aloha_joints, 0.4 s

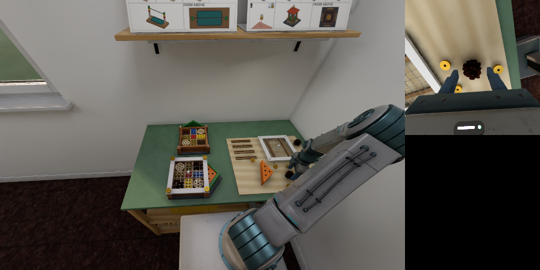R joints 66 44 18 108 -23 32 -106, 366 -385 56, 1 1 -100, -96 28 0, 62. Torso joints 559. Base. Camera 4 144 772, 69 -5 -72, -7 -100 0
[1.150, 0.770, 0.320, 1.878, -0.407, 0.560, -1.855, 0.56, 0.559, 0.000, 0.000, 0.000]

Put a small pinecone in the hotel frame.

[1.149, 0.774, 0.318, 1.878, -0.409, 0.555, -1.853, 0.56, 0.559, 0.000, 0.000, 0.000]
